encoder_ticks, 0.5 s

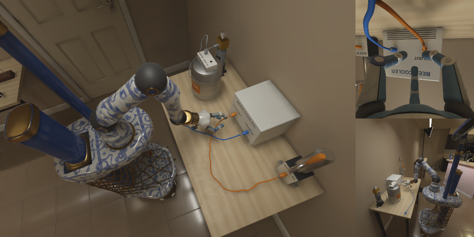R joints 21 43 10 135 1 -60 -69, 576 -103 930, 87 -17 -46, 39 81 43, 37, tips 0 -27 146, 23 13 147, -24 13 147. Torso joints 586. Base. Camera 297 -464 1760, 7 49 -87, 93 -34 -11
2284,2542,2160,3585,2063,1361,1267,37,0,-27,146,23,13,147,-24,13,147,586,0,0,2048

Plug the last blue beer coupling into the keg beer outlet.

2403,2525,2368,3611,2159,1503,1650,37,0,-26,147,23,13,147,-23,13,147,586,0,0,2048
